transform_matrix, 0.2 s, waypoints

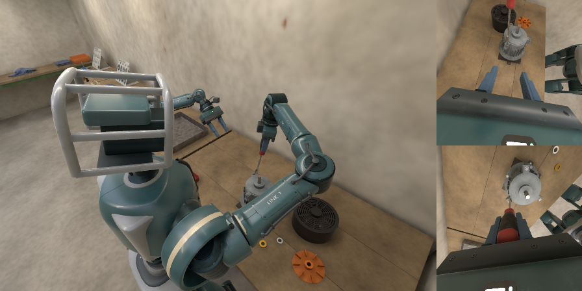R 501 -13 340, -7 15 -99, -77 -63 -4, 29. L 466 223 324, 1 -71 -70, -100 0 -1, 48. Base. Camera -29 -423 869, 46 64 -61, 76 -64 -10
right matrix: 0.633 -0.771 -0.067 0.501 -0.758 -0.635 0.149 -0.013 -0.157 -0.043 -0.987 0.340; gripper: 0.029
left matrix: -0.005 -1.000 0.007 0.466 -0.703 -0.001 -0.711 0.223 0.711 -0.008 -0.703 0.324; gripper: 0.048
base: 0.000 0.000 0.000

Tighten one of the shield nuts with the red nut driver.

right matrix: 0.643 -0.763 -0.067 0.501 -0.749 -0.645 0.149 -0.012 -0.157 -0.046 -0.987 0.335; gripper: 0.000
left matrix: -0.003 -1.000 0.010 0.466 -0.707 -0.005 -0.707 0.223 0.707 -0.009 -0.707 0.324
